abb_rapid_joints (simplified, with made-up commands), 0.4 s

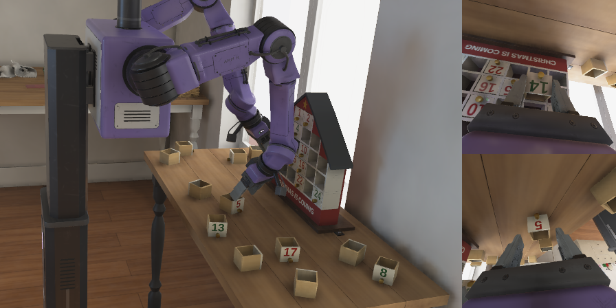R joints 115 -1 15 100 48 -38 -135, 398 -44 853, -26 51 -82, -89 -45 0, 66. L joints 128 -4 25 111 47 36 -55, 531 80 928, 58 0 -82, 0 100 0, 49. Torso joints 820. Base. Camera -223 -1455 1505, 35 88 -33, 94 -34 9
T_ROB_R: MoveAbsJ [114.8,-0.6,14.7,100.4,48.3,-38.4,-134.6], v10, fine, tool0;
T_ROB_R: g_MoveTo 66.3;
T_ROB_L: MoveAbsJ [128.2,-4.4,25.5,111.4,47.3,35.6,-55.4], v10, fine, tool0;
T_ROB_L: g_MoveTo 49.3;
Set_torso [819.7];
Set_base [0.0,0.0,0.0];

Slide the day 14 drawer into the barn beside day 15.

T_ROB_L: MoveAbsJ [127.8,-4.5,25.0,109.9,48.5,34.6,-56.4], v20, fine, tool0;
T_ROB_L: g_MoveTo 39.3;
Set_base [0.2,0.0,0.0];
